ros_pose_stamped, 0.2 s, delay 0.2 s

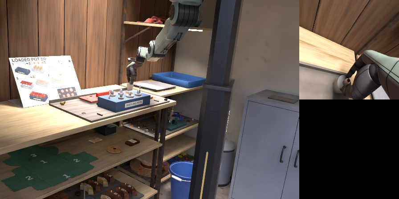R 575 -644 95, 0 0 -100, 74 -67 0, 15, tips 19 32 149, 20 79 150, 8 53 90, -13 48 80. Base. Camera -223 1355 528, 29 -92 -25, -94 -32 8
pose: {position: {x: 0.5747, y: -0.6445, z: 0.0955}, orientation: {x: 0.915, y: 0.404, z: 0.000, w: 0.001}}
gripper: {position: 0.0147}
thumb: {thumb_x: 0.0193, thumb_y: 0.0324, thumb_z: 0.1485}
index: {index_x: 0.0204, index_y: 0.0795, index_z: 0.1500}
middle: {middle_x: 0.0083, middle_y: 0.0529, middle_z: 0.0899}
ring: {ring_x: -0.0133, ring_y: 0.0482, ring_z: 0.0801}
base: {forward: 0.0000, left: 0.0000, turn_left: 0.000}

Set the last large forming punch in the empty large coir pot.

pose: {position: {x: 0.5746, y: -0.6440, z: 0.0948}, orientation: {x: 0.915, y: 0.404, z: 0.000, w: 0.001}}
gripper: {position: 0.0075}
thumb: {thumb_x: 0.0193, thumb_y: 0.0374, thumb_z: 0.1485}
index: {index_x: 0.0204, index_y: 0.0745, index_z: 0.1500}
middle: {middle_x: 0.0083, middle_y: 0.0529, middle_z: 0.0900}
ring: {ring_x: -0.0133, ring_y: 0.0482, ring_z: 0.0794}
base: {forward: -0.0001, left: 0.0000, turn_left: -0.001}
